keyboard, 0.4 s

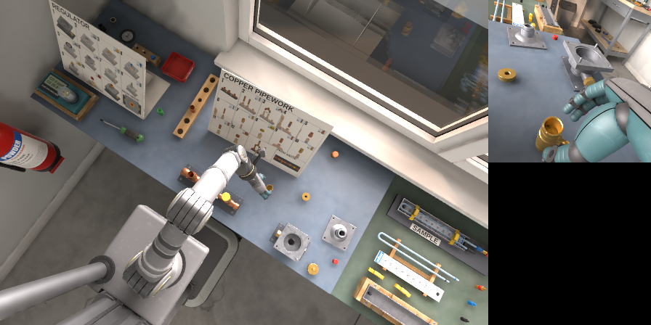R 99 1096 130, 38 92 12, 31 0 -95, 44, tips 12 11 105, 18 68 105, 4 68 106. Base. Camera 1176, 2 98 19, 100 -2 0

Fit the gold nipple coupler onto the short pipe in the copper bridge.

> f1 s1
